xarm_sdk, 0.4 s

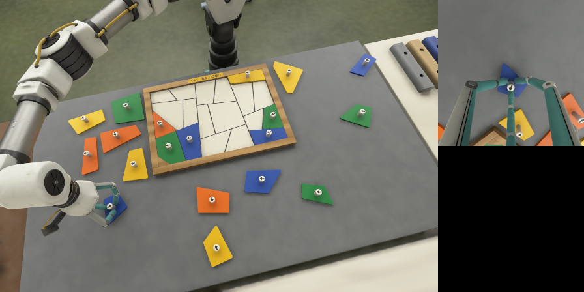R 591 -629 19, 0 -1 -100, -99 -11 0, 17, tips 0 -14 200, 13 8 199, -13 7 200. Base. Camera 814 -352 700, -36 12 -92, 41 91 -4
arm.set_servo_cartesian([591.2, -629.4, 18.5, -180.0, -0.4, -83.9])
arm.set_gripper_position(82)
arm.move_thumb(0.0, -14.4, 199.8)
arm.move_index(13.4, 7.6, 199.4)
arm.move_middle(-12.7, 7.3, 199.7)
base.move(0.0, 0.0, 0.0)

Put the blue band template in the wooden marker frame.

arm.set_servo_cartesian([591.1, -628.9, 30.9, -179.9, -0.4, -83.9])
arm.set_gripper_position(0)
arm.move_thumb(0.0, -7.6, 197.9)
arm.move_index(6.1, 3.0, 197.4)
arm.move_middle(-6.0, 3.4, 197.0)
base.move(0.0, 0.1, 0.0)
